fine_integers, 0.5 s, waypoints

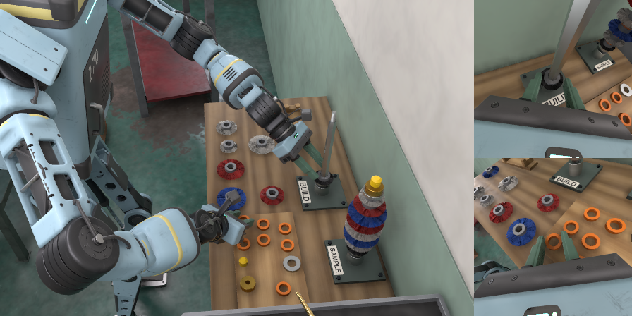R 416 -207 39, 49 62 -62, 78 -62 0, 32. L 614 -84 87, 67 -41 -62, -52 -85 0, 43. Base. Camera 412 -938 971, -1 71 -70, 100 -1 -2
41592,-20715,3857,-22728,-11041,-11112,3179,61388,-8440,8675,25299,-7148,12249,4261,0,0,0

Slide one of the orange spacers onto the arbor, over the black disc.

48816,-17181,17444,-23425,-10089,-11421,0,50283,2491,8975,24973,-7723,12070,4261,1,2,0
